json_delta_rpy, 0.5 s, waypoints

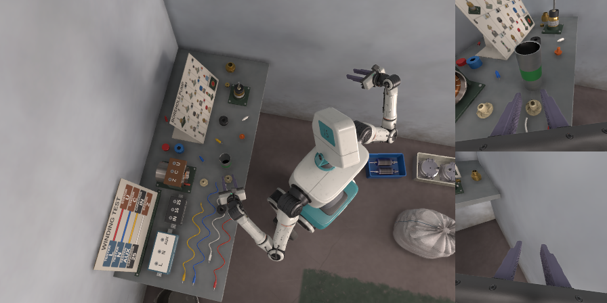R 288 -556 166, 73 -6 -68, -8 -100 0, 41. L 381 317 71, 66 -43 -62, -54 -84 0, 42. Base. Camera 51 539 1912, 23 -17 -96, -71 -70 -4

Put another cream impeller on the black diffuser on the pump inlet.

{"right": {"rotation": {"roll": 0.0, "pitch": 0.1, "yaw": 0.0}}, "left": {"position": {"x": 8.8, "y": -5.5, "z": -39.5}, "rotation": {"roll": 0.0, "pitch": 0.0, "yaw": 0.5}}}
